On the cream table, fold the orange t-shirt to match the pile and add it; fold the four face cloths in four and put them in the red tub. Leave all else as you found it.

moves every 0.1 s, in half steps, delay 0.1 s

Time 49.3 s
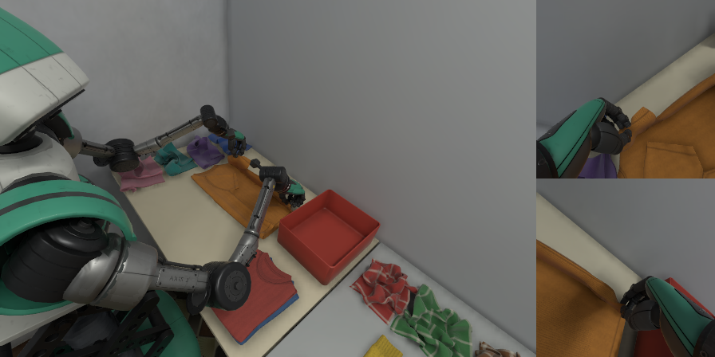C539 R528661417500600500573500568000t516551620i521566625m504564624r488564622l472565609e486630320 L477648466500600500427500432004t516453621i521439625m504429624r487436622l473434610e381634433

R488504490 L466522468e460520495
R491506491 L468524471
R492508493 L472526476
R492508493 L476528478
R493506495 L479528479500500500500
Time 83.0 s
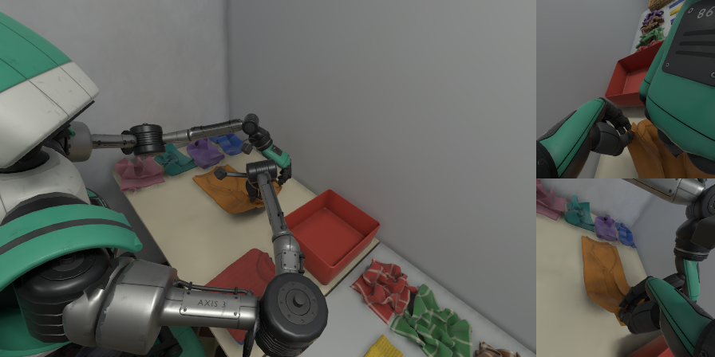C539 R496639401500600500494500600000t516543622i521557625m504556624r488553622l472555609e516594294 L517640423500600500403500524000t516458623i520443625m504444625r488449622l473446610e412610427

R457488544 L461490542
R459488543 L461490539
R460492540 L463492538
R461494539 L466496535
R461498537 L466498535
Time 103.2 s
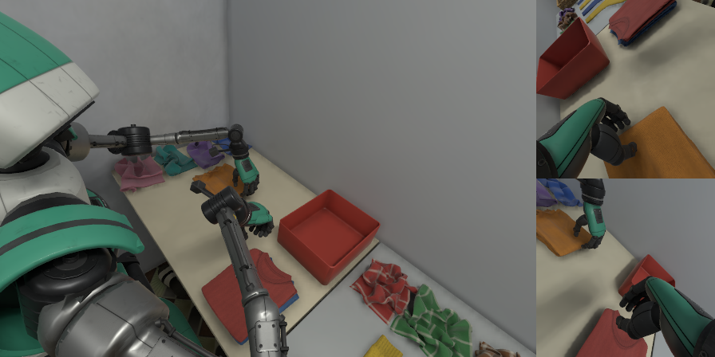C539 R498637362499600500563500578015t515532624i521562625m504562625r488563622l472564609e509589261 L486663433478595522434469568032t515477624i521430626m504429625r488429622l472427609e400616432

L498516501
L500514500
L500512500
L500506500
hold
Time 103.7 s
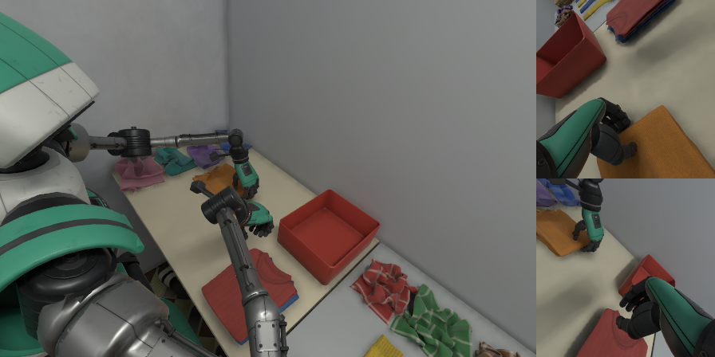C539 R498637362499600500563500578015t515532624i521562625m504562625r488563622l472564609e509589261 L486667433478595522434469568032t515477624i521430626m504429625r488429622l472427609e400617431

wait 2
L500502500
L500504500
L500504500
L500504500
L499504498
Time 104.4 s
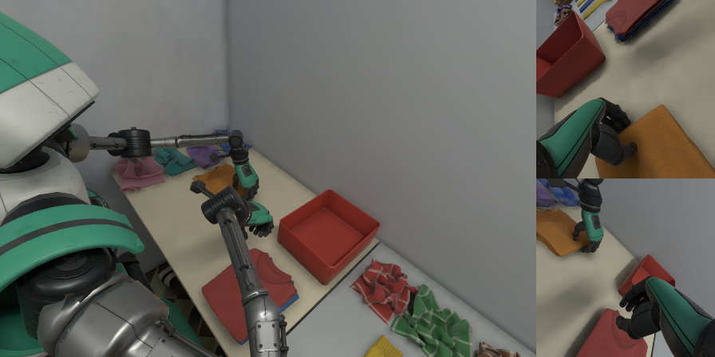C539 R498637362499600500563500578015t515532624i521562625m504562625r488563622l472564609e509589261 L486667433478595522434469568032t515477624i521430626m504429625r488429622l472427609e400617431

L499504498
L500504500
L500504500
L500506500
hold
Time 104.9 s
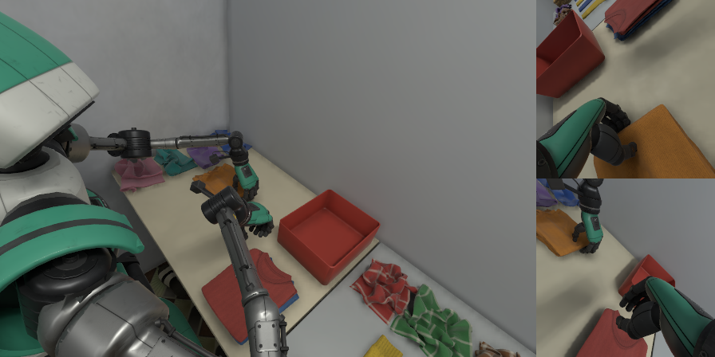C539 R498637362499600500563500578015t515532624i521562625m504562625r488563622l472564609e509589261 L486669433479595522434470568032t515477624i521430625m504429625r488429622l472427609e400617431

L498506501
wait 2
Lt500499500i500499500r500501500l500502500
Lm500501500l500501500
L497506504t500498500i500501500m500503500r500502500l500502500
L496506504500500500500t500496499m500501500r500505500l501505500
L494506505t501490498i500504499m500502499r500505500l501506500
L495504507t501484496i500507499m500503499r500504500
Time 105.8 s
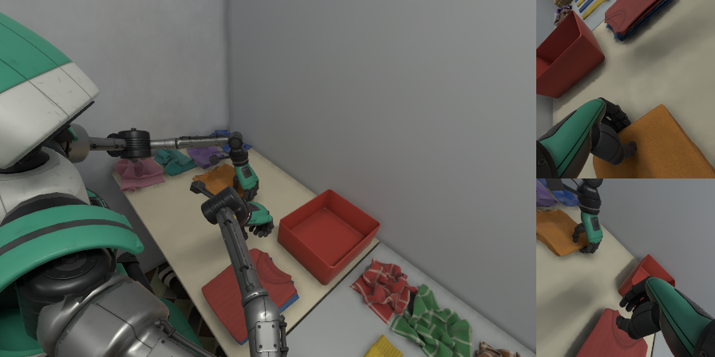C539 R498637362499600500563500578015t515532624i521562625m504562625r488563622l472564609e509589261 L486669433479595521434470569025t515472623i521434625m504432625r488434622l473432610e399618431

L495504507500500500500t502483495i500508498m500504499r500502500
L495504507t501487496i500507498m500504499r500502500l500502500
L496504504499500498500t501492498i500506499m500504500r500503500l500503500
L496504504r500503500
L494504505t500495499i500505499m500503500r500503500l500503500
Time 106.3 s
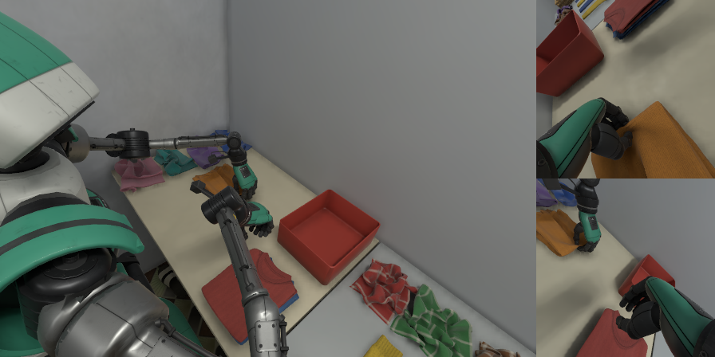C539 R498637362499600500563500578015t515532624i521562625m504562625r488563622l472564609e509589261 L485670434480596521433471569003t516458620i521441624m504438624r488438622l473436609e398618431

L494506505t500494498i499506499m500503500r500503500l500503500
L494506505498498501500t500493498r500503500l500503500
Li500506499m500503500r500503500
R500500500 L494508505500500500500t501492497i500507498r500503500l500502500
Lt501491497m500503499l500502500
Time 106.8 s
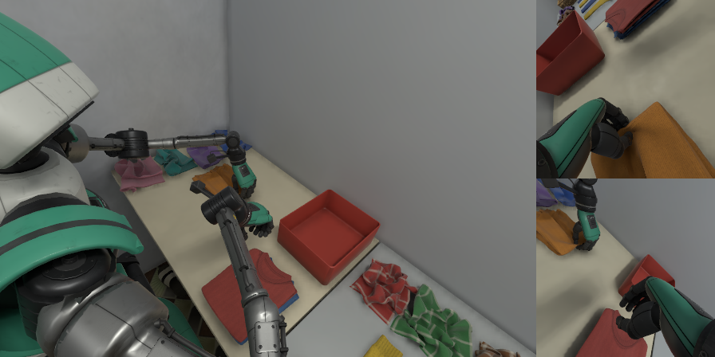C539 R498637362499600500563500578015t515532624i521562625m504562625r488563622l472564609e509589261 L484670435480596520433472569002t516458621i521442624m504440624r488442622l473440609e397618432

L495506503500500500500i500508498r500502500
Lm500503499
Lt501490496r500502500l500501500
L496508502i499508497m500503499l500502500
hold
L496506502t500489496
hold
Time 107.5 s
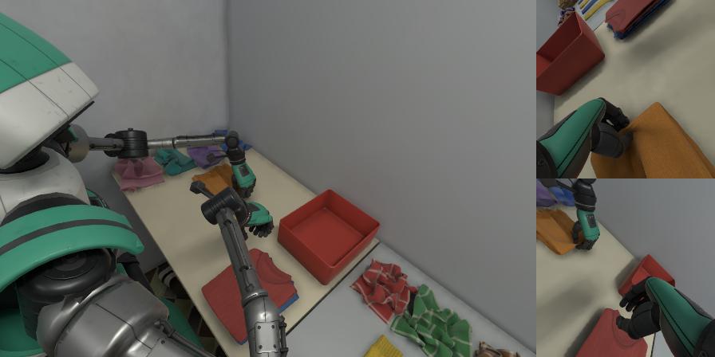C539 R498637362499600500563500578015t515532624i521562625m504562625r488563622l472564609e509589261 L484670435481596520433473569001t516458621i521442624m504442624r488444622l473443609e397619432

hold
L497500504500500500500i500509497m501503499
L496494504
L496480504497500499500r500501499
L496468504496500497500m500504499
L494458505496500496500i499510497
L494456505496500496500r500501500
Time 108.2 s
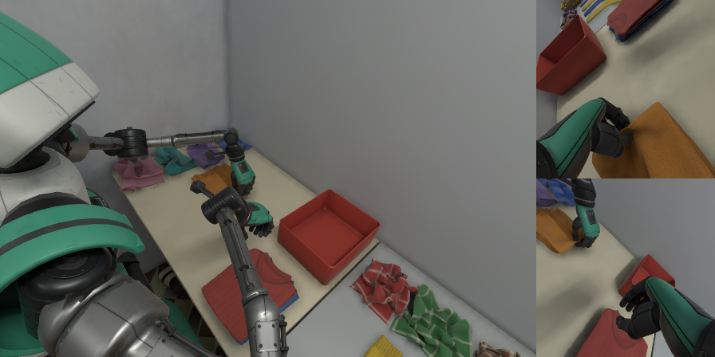C539 R498637362499600500563500578015t515532624i521562625m504562625r488563622l472564609e509589261 L483666436482597518432474569001t517458621i521442625m504442624r488445621l473443609e395617433

L494452505496500496500t501489496l500501500
L495454507496500496500t501488496
L495456507496500496500i499510497m500504499r500501500
L495456507496500496500i499511496l500501500
L494456505495500494500t501487495m500505498r500501500
